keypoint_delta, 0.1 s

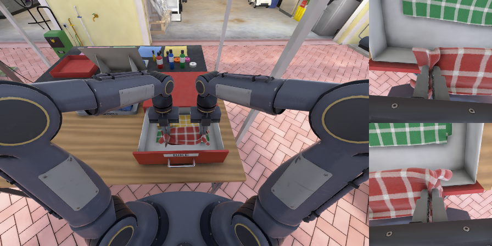R 78 481 335, 0 99 -12, 100 0 2, 4. L -76 481 333, 0 99 -12, 100 0 1, 5. Base. Head 0 52. Camera 693, 0 78 62, 100 0 0

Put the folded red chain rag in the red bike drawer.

R500503502496501499505501499 L500502501495501501505501501 B500500500
